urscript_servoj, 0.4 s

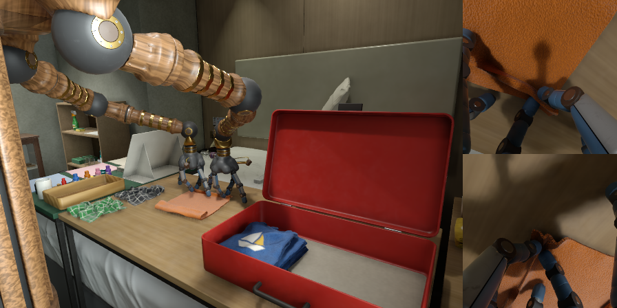R joints 4 76 -108 59 86 -67 -114, 757 66 22, 0 0 -100, -99 14 0, 1, tips 0 -10 178, 121 0 174, 0 11 179, -120 0 174. L joints 42 72 -106 82 73 -72 37, 729 248 22, 0 0 -100, -99 15 0, 2, tips 0 9 179, 120 0 176, 0 -13 179, -119 0 176. Torso joints 395. Base. Camera -184 -768 502, 75 63 -23, 64 -77 -4
servoj([0.0767, 1.3179, -1.8785, 1.0282, 1.4996, -1.1755, -1.9909]) # right
rq_move(253) # right
set_thumb([0.000, -0.010, 0.178]) # right
set_index([0.121, 0.000, 0.174]) # right
set_middle([0.000, 0.011, 0.179]) # right
set_ring([-0.120, 0.000, 0.174]) # right
servoj([0.7352, 1.2603, -1.8514, 1.4353, 1.2794, -1.2601, 0.6421]) # left
rq_move(252) # left
set_thumb([0.000, 0.009, 0.179]) # left
set_index([0.120, 0.000, 0.176]) # left
set_middle([0.000, -0.013, 0.179]) # left
set_ring([-0.119, 0.000, 0.176]) # left
set_torso([0.395])
set_base([0.000, 0.000, 0.0000])

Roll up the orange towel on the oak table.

servoj([0.1333, 1.3606, -1.8680, 1.1627, 1.4845, -1.2134, -1.9185]) # right
rq_move(255) # right
set_thumb([0.000, 0.004, 0.170]) # right
set_index([0.116, 0.000, 0.177]) # right
set_middle([0.000, -0.011, 0.165]) # right
set_ring([-0.115, 0.000, 0.177]) # right
servoj([0.7741, 1.2913, -1.8336, 1.5361, 1.2826, -1.3068, 0.6890]) # left
rq_move(255) # left
set_thumb([0.000, -0.008, 0.170]) # left
set_index([0.116, 0.000, 0.177]) # left
set_middle([0.000, 0.010, 0.165]) # left
set_ring([-0.115, 0.000, 0.177]) # left
set_base([0.000, 0.000, 0.0004])
